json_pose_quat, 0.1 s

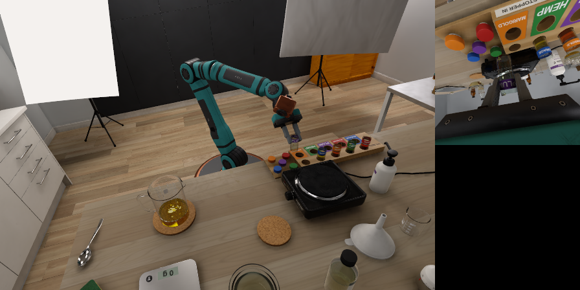R 491 135 1026, 79 -5 -61, 9 100 4, 31. Base. Camera 1166 -327 1603, -79 17 -59, 28 95 -12
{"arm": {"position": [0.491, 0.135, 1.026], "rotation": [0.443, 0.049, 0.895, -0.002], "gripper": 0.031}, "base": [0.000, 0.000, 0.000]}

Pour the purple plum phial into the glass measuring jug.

{"arm": {"position": [0.490, 0.202, 1.014], "rotation": [0.441, 0.035, 0.897, -0.007], "gripper": 0.001}}
